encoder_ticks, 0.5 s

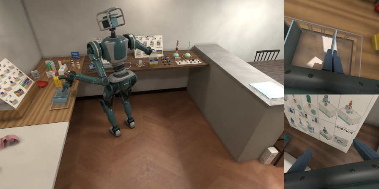R joints -9 56 20 135 -125 82 21, 412 -351 987, 64 8 -76, 13 -99 1, 110. L joints -35 -4 76 130 -144 76 2, 81 581 851, 31 50 -80, 86 -50 2, 2. Torso joints 400. Base. Camera -1446 866 1776, 62 -53 -58, -64 -77 1
1944,2682,2277,3589,621,2978,2282,110,1647,2008,2917,3527,413,2913,2074,2,400,0,0,2048

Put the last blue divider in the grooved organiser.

1944,2682,2277,3589,621,2977,2282,110,1647,2004,2915,3522,411,2906,2069,41,400,0,0,2048
